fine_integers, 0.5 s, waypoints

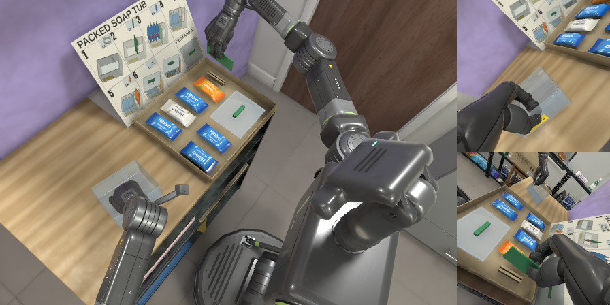R 499 -501 974, 0 -1 -100, 21 98 -1, 0, tips 15 40 123, 23 53 125, 6 52 125, -10 43 56, -22 42 51. L 466 59 915, -1 1 -100, -89 46 1, 0, tips 16 -40 124, 23 -53 126, 8 -51 125, -10 -43 56, -22 -42 51. Base. Camera 232 237 1733, 9 -47 -88, -90 -42 13
49863,-50053,97351,3291,31213,-86,0,1499,3953,12349,2270,5319,12464,621,5196,12534,-1005,4339,5567,-2199,4221,5094,46577,5924,91500,16231,-26857,-143,0,1609,-3992,12379,2330,-5270,12589,838,-5148,12492,-1022,-4272,5562,-2192,-4210,5098,0,0,0

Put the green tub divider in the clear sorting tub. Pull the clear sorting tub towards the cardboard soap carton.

49858,-50055,97340,3289,31215,-86,22,1537,5444,11756,2141,4620,12174,513,4388,12112,-1036,4284,5586,-2135,4129,5156,40426,-1667,90602,19438,-24632,-151,0,1827,-6312,11341,2019,-3900,11979,471,-3995,11833,-1034,-4298,5519,-2151,-4208,5105,-18,29,2
